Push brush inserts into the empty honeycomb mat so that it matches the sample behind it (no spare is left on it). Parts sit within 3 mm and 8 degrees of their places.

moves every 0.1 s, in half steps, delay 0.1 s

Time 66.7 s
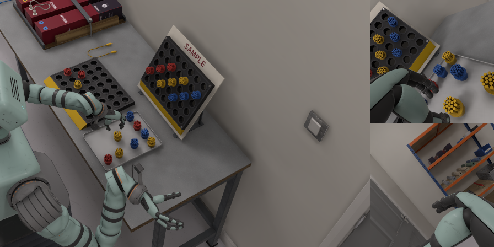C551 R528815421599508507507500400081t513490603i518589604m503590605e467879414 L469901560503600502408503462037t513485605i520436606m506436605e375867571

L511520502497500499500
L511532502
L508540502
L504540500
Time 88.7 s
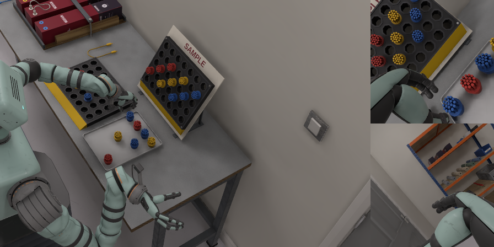C551 R528815421599508507507500400081t513490603i518589604m503590605e467879414 L480901587503600502413503452036t512485604i520436605m506436605e384849583

hold
hold
L497498499
L496498500
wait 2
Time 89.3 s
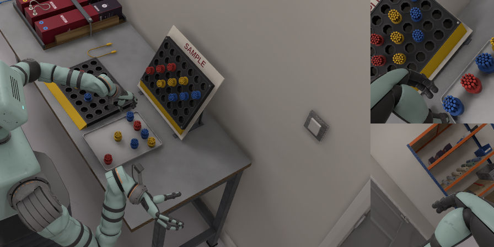C551 R528815421599508507507500400081t513490603i518589604m503590605e467879414 L480901587503600502413503452036t512485604i520436605m506436605e384849583

hold
L506506501
L514520503
L515534505
L513542506
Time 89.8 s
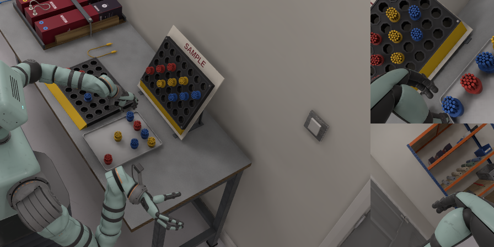C551 R527815421599508507507500400081t513490603i518589604m503590605e467879414 L481903588503600502413503452036t512485604i520436605m506436605e386850582

L507540503
L500532500t500498500i500502500m500503500
L497520499t500495500i500504500m500505500
L498510497i500504500
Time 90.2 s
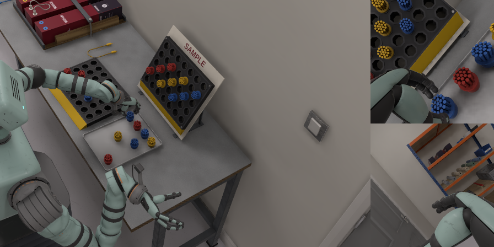C551 R528815421599508507507500400081t513490603i518589604m503590605e467879414 L483912589503600502413503451035t512484604i520436605m506437605e388854579

Li500504500m500505500
Lt500497500i500504500m500505500
Lt500500501i500504500m499500500
Lt500502500i500504500m500499500
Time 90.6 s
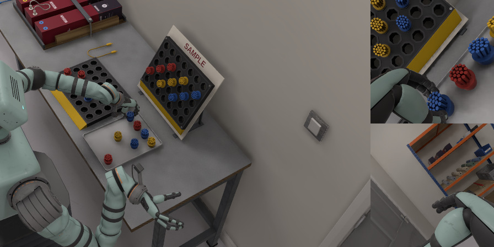C551 R528815421599508507507500400081t513490603i518589604m503590605e467879414 L483914588503600502413503452026t513480604i520441605m506442605e389854578

Lt500499500i499500500m500501500
L497486499t501492499i499501500m500505499
L496470500t501486497i499503499m500507498
L489448505504496495500t501490498m500505498
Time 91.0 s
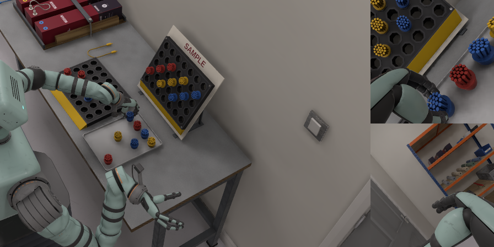C551 R528815421599508507507500400081t513490603i518589604m503590605e467879414 L483913589503600502413503451025t513481605i520442605m505443605e388854578

L476434511508492490500t501490498i500505499m500506498
L456436524511490488500
L437448535511488488500t500488497i499506499m499507498e432480524
L424468544509486492500t500486496i499506498m499508497e426478521
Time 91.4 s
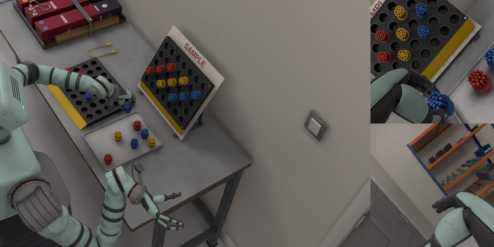C551 R528815421599508507507500400081t513490603i518589604m503590605e467879414 L478901592509599508416511448023t513479604i520443605m506443605e380851582

L416486551505484497500t501485496i499507498e425476517
L416504554495486503500t501485496
L422516552489486509500
L439530542488488510500
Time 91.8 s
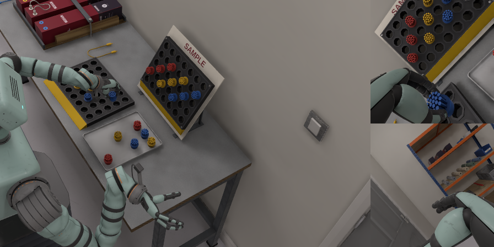C551 R527815421599508507507500400081t513490603i518589604m503590605e467879414 L460898603511599511422515439022t513479604i520443605m505444605e364846586

L458538527489490509500
L478534514493492507500
L492524503495496503500
L499510498497498502500
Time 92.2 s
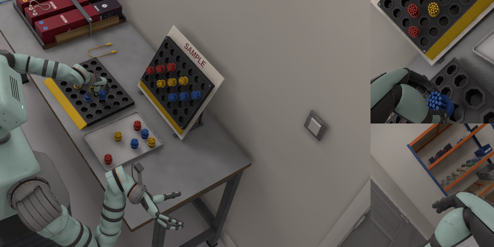C551 R527815421599508507507500400081t513490603i518589604m503590605e467879414 L451906609504600504427505432022t513479604i520443605m505444605e360844587

hold
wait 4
L501496497
Lt500485496
hold
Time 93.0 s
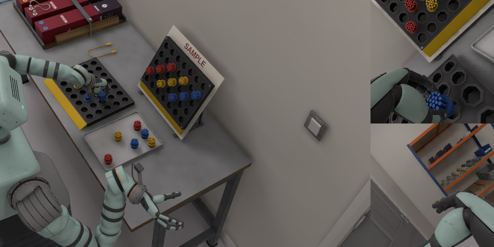C551 R528815421599508507507500400081t513490603i518589604m503590605e467879414 L451907609503600502427503432022t513479604i520443605m505444605e360845586

hold
L498504497502506499500
L497510495502510499500
L497518495500508500500
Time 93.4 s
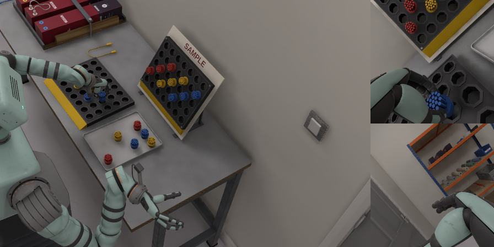C551 R528815421599508507507500400081t513490603i518589604m503590605e467879414 L451908609503600502426504433022t512479604i520443605m505444605e360845586

L498524497
L499516498
hold
hold
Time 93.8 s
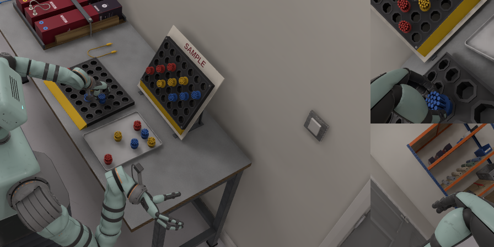C551 R527815421599508507507500400081t513490603i518589604m503590605e467879414 L450911609503600502424504436022t512478604i520444605m505444605e360847586

hold
L499494498
L499484498500496500500
L499486498500484500500
